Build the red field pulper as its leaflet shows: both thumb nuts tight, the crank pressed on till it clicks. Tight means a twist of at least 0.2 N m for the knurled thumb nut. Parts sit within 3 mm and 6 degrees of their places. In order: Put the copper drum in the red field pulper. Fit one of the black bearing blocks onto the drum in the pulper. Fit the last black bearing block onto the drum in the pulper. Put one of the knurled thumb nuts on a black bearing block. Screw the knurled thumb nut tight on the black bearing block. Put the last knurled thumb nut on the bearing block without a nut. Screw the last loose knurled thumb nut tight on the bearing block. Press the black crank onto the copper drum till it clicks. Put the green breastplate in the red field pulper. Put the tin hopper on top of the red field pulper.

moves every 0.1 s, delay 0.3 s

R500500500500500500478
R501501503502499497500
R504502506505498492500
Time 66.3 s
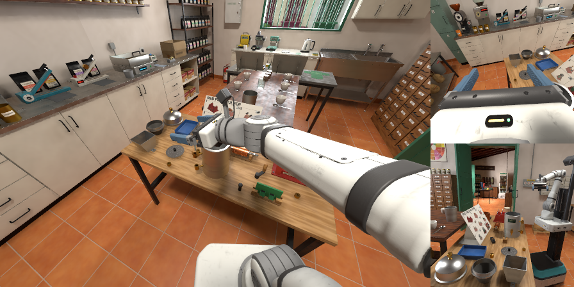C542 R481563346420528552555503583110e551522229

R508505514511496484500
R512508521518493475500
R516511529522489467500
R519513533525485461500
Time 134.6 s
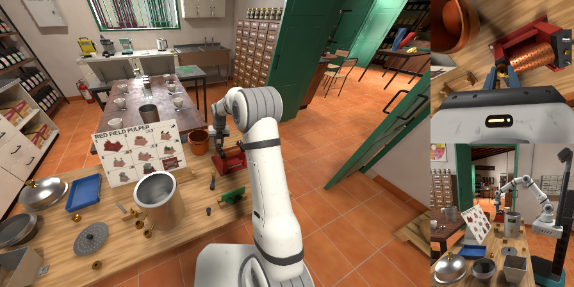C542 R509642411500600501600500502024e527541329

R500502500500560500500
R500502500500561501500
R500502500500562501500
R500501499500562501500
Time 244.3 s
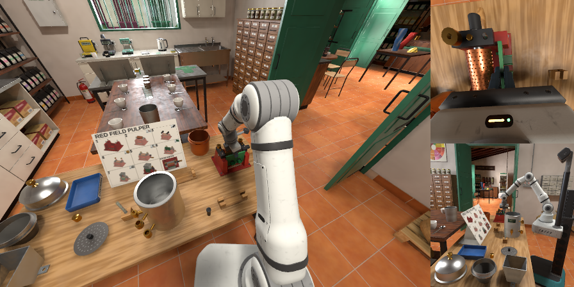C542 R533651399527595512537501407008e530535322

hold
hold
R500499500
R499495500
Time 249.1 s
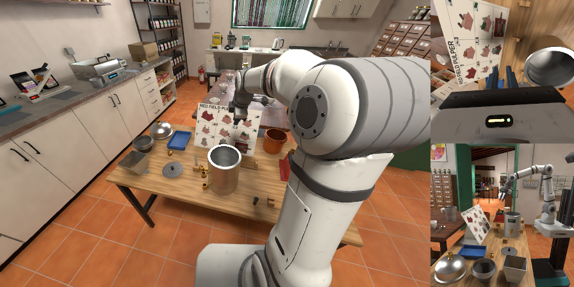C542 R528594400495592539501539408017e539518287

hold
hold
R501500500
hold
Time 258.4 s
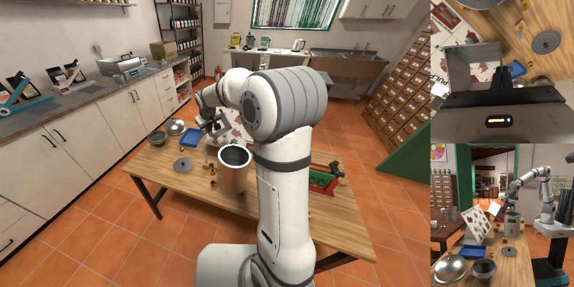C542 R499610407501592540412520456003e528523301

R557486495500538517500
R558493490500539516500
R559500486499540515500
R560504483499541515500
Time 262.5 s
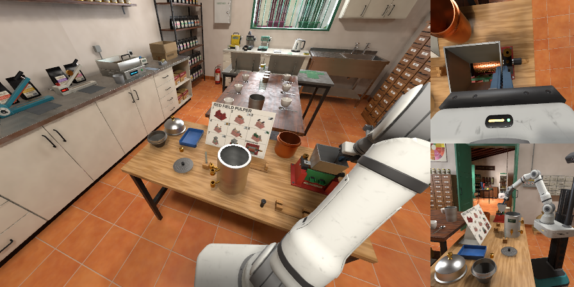C542 R652627368515591539593499464003e580528294

R499505499
hold
R500501500
hold
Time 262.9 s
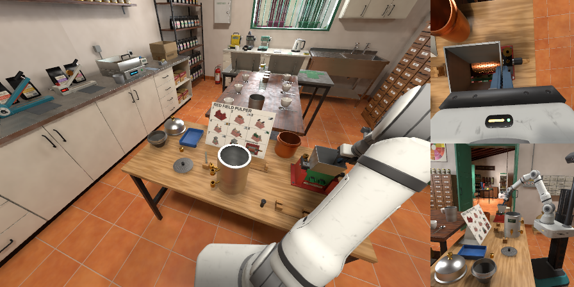C542 R652630368516591539593499464003e581529295

hold
R500500500500500500517
hold
hold
hold
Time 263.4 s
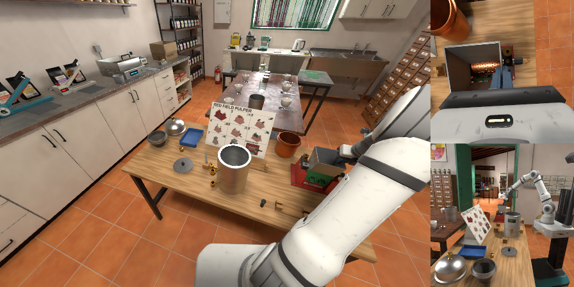C542 R652630368515591539593500464003e581529295

hold
hold
hold
R499496498
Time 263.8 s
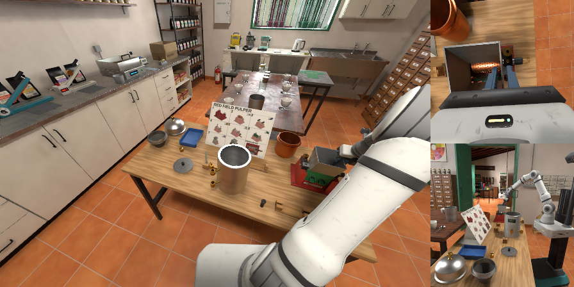C542 R652630368515591539593500464020e581529296

R498491496
R497482492
R496475489
R493465485500499499500
R490459482498498498500
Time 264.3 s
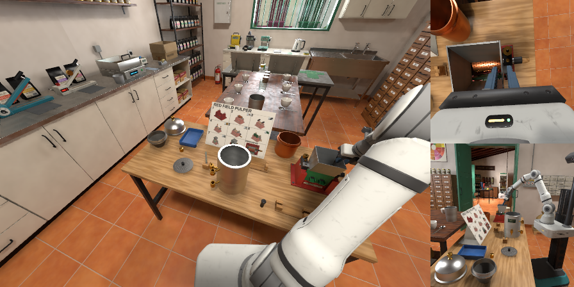C542 R652628367515591539593500464020e580528295

R486457479495494494500
R483460478492490490500
R480467480490487488500
R481475484489486488500
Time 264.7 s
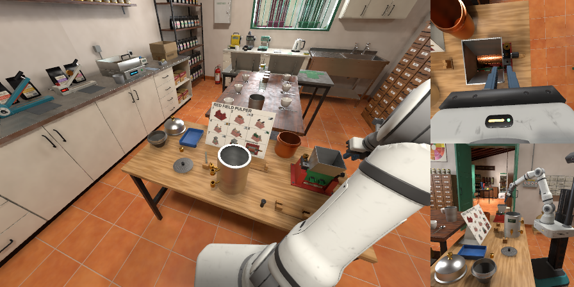C542 R648613360517591538594497467020e572523287

R486483489491488490500
R490490493493492494500
R495495496496496497500
hold
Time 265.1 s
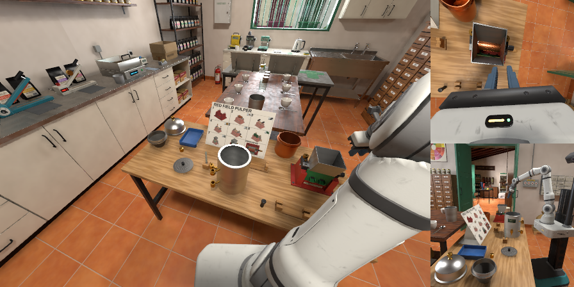C542 R640600352526592529596477486020e559518278

hold
hold
hold
hold
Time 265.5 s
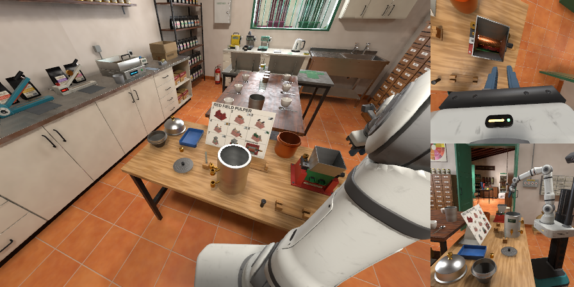C542 R639598351529592526596472493020e555517276

hold
hold
hold
hold
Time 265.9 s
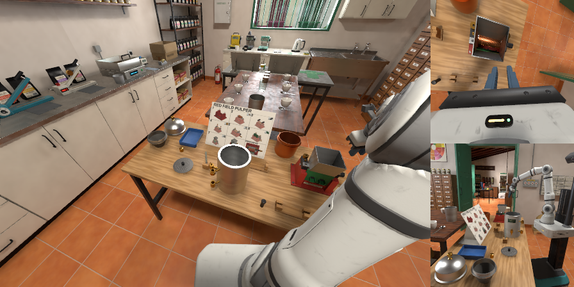C542 R639598351529592526596472493020e555517276

hold
hold
hold
hold
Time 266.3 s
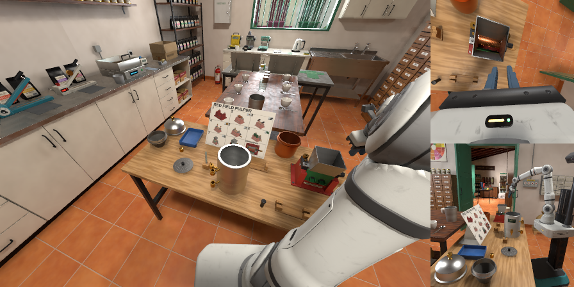C542 R639598351529592526596472493020e555517276

done
